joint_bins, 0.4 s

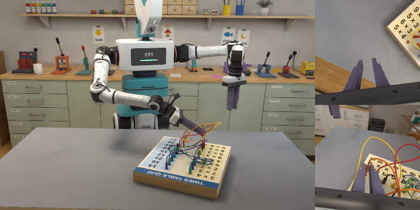R joints 62 14 -78 75 -96 32 -25, 563 156 119, 27 80 -53, 95 -32 0, 11. L joints 105 60 -103 93 -83 89 52, 482 359 201, 0 0 -100, 34 -94 0, 28. Torso joints 376. Base. Camera 1744 -385 660, -92 25 -30, 26 97 1

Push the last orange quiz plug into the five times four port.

124 117 127 114 129 124 121 1 128 128 128 128 128 128 128 55 128 128 128 128
